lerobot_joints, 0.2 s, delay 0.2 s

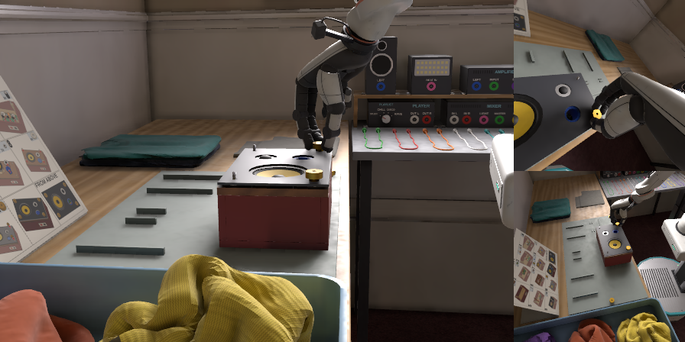R joints 10 -1 143 -81 23 96, 483 -130 136, 0 0 -100, 73 -68 0, 17, tips 21 48 176, 34 86 178, 9 85 177, -14 57 90, -30 56 81. Torso joints 515. Base. Camera 257 999 347, 29 -93 -23, -96 -29 -2
{"j1.pos": 10.2, "j2.pos": -0.7, "j3.pos": 143.3, "j4.pos": -80.7, "j5.pos": 22.5, "j6.pos": 95.8, "grip.pos": 12, "thumb_x.pos": 21.2, "thumb_y.pos": 47.7, "thumb_z.pos": 175.9, "index_x.pos": 33.6, "index_y.pos": 86.0, "index_z.pos": 177.7, "middle_x.pos": 8.9, "middle_y.pos": 85.4, "middle_z.pos": 176.6, "ring_x.pos": -13.7, "ring_y.pos": 57.0, "ring_z.pos": 90.0, "little_x.pos": -29.7, "little_y.pos": 55.7, "little_z.pos": 81.2, "t1.pos": 515.0, "forward.pos": 0.0, "left.pos": 0.0, "turn_left.pos": 0.0}

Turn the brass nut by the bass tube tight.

{"j1.pos": 0.1, "j2.pos": 9.6, "j3.pos": 130.6, "j4.pos": -67.3, "j5.pos": 57.5, "j6.pos": 107.3, "grip.pos": 0, "thumb_x.pos": 24.0, "thumb_y.pos": 73.6, "thumb_z.pos": 167.0, "index_x.pos": 31.8, "index_y.pos": 71.9, "index_z.pos": 173.7, "middle_x.pos": 7.9, "middle_y.pos": 74.4, "middle_z.pos": 172.7, "ring_x.pos": -14.1, "ring_y.pos": 58.0, "ring_z.pos": 83.4, "little_x.pos": -29.5, "little_y.pos": 57.5, "little_z.pos": 75.7, "t1.pos": 515.1, "forward.pos": 0.0, "left.pos": 0.0, "turn_left.pos": 0.0}
